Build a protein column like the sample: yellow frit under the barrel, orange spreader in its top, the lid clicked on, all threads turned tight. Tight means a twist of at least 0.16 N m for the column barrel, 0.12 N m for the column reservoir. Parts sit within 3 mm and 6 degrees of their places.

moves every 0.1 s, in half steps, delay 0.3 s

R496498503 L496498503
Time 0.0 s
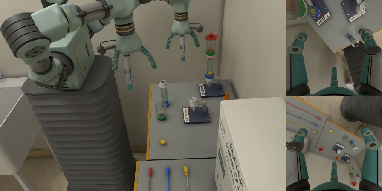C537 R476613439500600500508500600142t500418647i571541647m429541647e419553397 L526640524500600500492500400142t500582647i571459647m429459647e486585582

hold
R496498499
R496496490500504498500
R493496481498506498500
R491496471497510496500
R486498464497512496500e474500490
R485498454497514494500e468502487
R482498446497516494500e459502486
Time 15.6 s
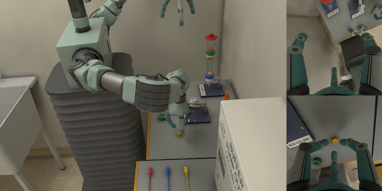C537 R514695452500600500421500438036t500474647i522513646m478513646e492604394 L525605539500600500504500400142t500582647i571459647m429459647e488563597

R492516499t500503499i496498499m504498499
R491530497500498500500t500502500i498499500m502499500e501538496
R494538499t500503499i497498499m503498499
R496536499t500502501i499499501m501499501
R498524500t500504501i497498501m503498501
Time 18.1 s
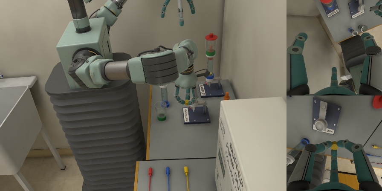C537 R527670472500600500480500402016t500485646i515508646m486508646e500589410 L525605539500600500504500400142t500582647i571459647m429459647e488563597

R514508526500480500500
R506512513
R501508504
R498506500502498498500
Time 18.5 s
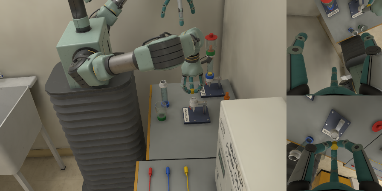C537 R532668482500600500502500400016t500485646i515508646m486508646e505587420 L525605539500600500504500400142t500582647i571459647m429459647e488563597

hold
hold
hold
hold
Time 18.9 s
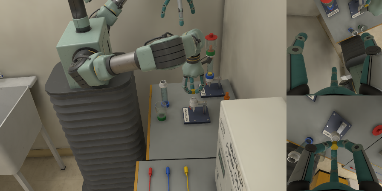C537 R533669482500600500504500400016t500485646i515508646m486508646e505588421 L525605539500600500504500400142t500582647i571459647m429459647e488563597

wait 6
R498498498
hold
hold
R500508498498500500500
R502518498
R502532498
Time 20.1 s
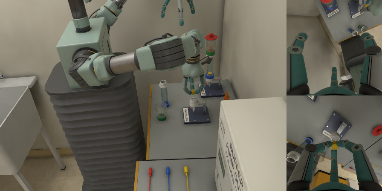C537 R533669482501600500504500400016t500485646i515508646m486508646e505588420 L525605539500600500504500400142t500582647i571459647m429459647e488563597

R500536498
R498532498
R498524500
R498514500
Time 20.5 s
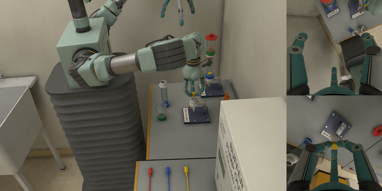C537 R533674481500600500504500400016t500485646i515508646m486508646e507590421 L525605539500600500504500400142t500582647i571459647m429459647e488563597

R498510500
R498506500
hold
hold
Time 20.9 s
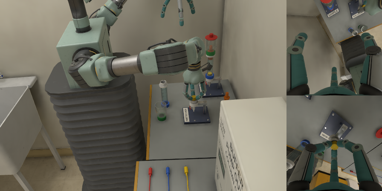C537 R533677481500600500504500400016t500485646i514508646m486508646e507592421 L525605539500600500504500400142t500582647i571459647m429459647e488563597

hold
Rt500509496i490494495m510495495
Rt500503499i497498499m503498499
Rt500499500i501500500m499500500
Rt500498500i502501500m498501500
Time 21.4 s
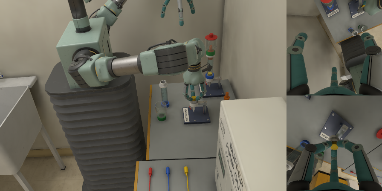C537 R533678481500600500504500400016t500485646i514508646m486508646e508593421 L525605539500600500504500400142t500582647i571459647m429459647e488563597

Rt500497500i503501500m497502500
Rt500496500i503502500m497502500
Rt500493500i505503500m495503500
Rm496503500
hold
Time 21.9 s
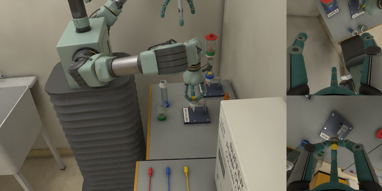C537 R533678481500600500504500400021t500482647i517509647m484509646e507593421 L525605539500600500504500400142t500582647i571459647m429459647e488563597

hold
R496494501t500496500i503502500m496502500
R496486501t500489500i510506500m490506500
R496472501500498500500
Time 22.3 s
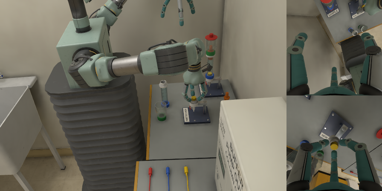C537 R533678481500600500504500400033t500475647i521512647m479512647e507593421 L525605539500600500504500400142t500582647i571459647m429459647e488563597

R491452505500484500500
R480434513500466500500
R455424533500436500500
R427426554500410500500
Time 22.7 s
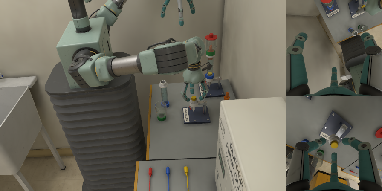C537 R533675481500600500506500400054t500465647i530517647m470517647e507591421 L525605539500600500504500400142t500582647i571459647m429459647e488563597

R400436572500386500500
R386448584500376500500
R384466585500378502500
R393482577498390502500
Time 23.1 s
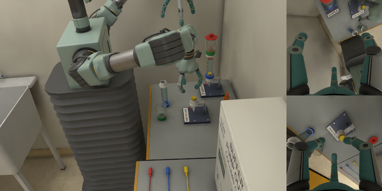C537 R526664487501600500542500409056t500464647i531518647m469518647e505584422 L525605539500600500504500400142t500582647i571459647m429459647e488563597

R412500562498410502500
R434510545500432500500e511494555
R458516527502456502500
R476514514502476502500
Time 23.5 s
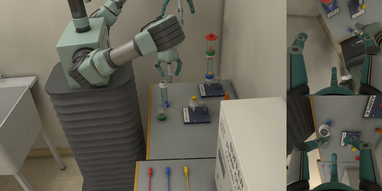C537 R507659501500600499590499457056t500464647i531518647m469518647e505577433 L525605539500600500504500400142t500582647i571459647m429459647e488563597

R488510504500490502500
R496506501500496500500
hold
hold
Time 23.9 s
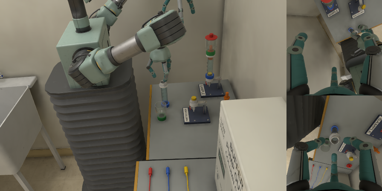C537 R500662506500600500598500483056t500464647i531518647m469518647e507577441 L525605539500600500504500400142t500582647i571459647m429459647e488563597

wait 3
R500506500t500501500i499500500m501499500
R502516500
R502532500
R500544500
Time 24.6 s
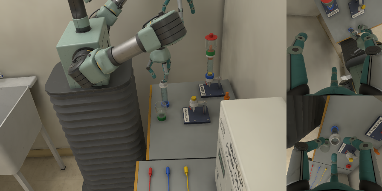C537 R500662506500600500599500483056t500464647i531518647m469518647e507577441 L525605539500600500504500400142t500582647i571459647m429459647e488563597

R498554500
R498558498t500505500i497498500m504498500
R498554498i496497500
R498550498t500505500i496497500m504498500
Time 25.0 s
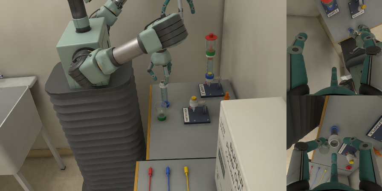C537 R500668506500600500599500483054t500465647i531518647m470517647e510582443 L525605539500600500504500400142t500582647i571459647m429459647e488563597

R498536500t500505500i496497500m504498500
R498524498t500505500i496498500m504498500
R498510500t500505500i496498500m504498500
Rt500505500i496498500m504498500
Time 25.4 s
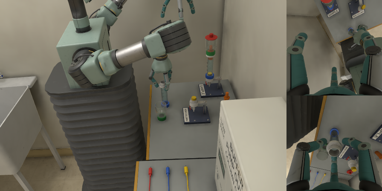C537 R501676506500600500599500483046t500470647i527516647m473515647e512587444 L525605539500600500504500400142t500582647i571459647m429459647e488563597

Rt500505500i496498500m504497500
R498498498t500505500i496498500m504497500
Rt500505500i496498500m504497500
Rt500500499i496497500m501500500
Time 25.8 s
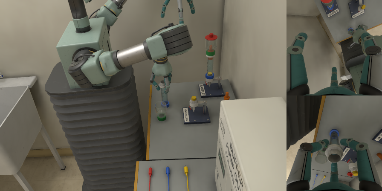C537 R501680506500600500599500483034t500477647i522513647m478513647e513589445 L525605539500600500504500400142t500582647i571459647m429459647e488563597

Rt500502500i499500500m501499500
R498496500t500507497i494496497m507496497
R498488500t500511496i489494495m513493494
R498476498t500511495i489493494m513492493
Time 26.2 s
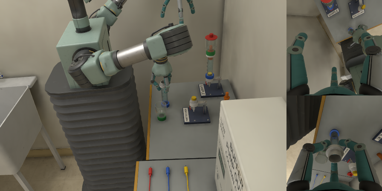C537 R500680506500600500599500483029t500479647i519511647m480512647e513589445 L525605539500600500504500400142t500582647i571459647m429459647e488563597

R503454495500496500500m512492494
R512432488500490500500
R529410475500482500500i488493494m512492494
R543396463500476500500t500511495i487492493m514491493
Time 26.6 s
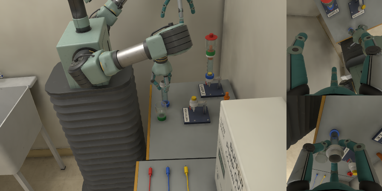C537 R501678506500600500599500483026t500481647i519511646m481511646e512587444 L525605539500600500504500400142t500582647i571459647m429459647e488563597

R559388450500472500500t500513494i485491492m516490492
R572386442500470500500
R583390435500468500500i485491492
R587400432500468500500
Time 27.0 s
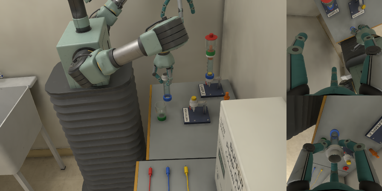C537 R505666503500600500600500491025t500481647i518511646m481511646e508580438 L525605539500600500504500400142t500582647i571459647m429459647e488563597

R585420432500470500500
R579444437500474500500
R567472447498480498500
R550494460498484498500
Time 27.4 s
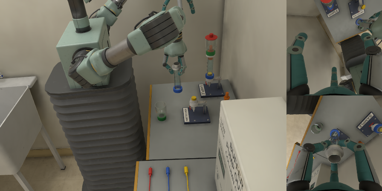C537 R518647492500600500600500509025t500481646i518511646m481511646e500571426 L525605539500600500504500400142t500582647i571459647m429459647e488563597

R531506475
R514510488500494500500
R503508495
R498506500
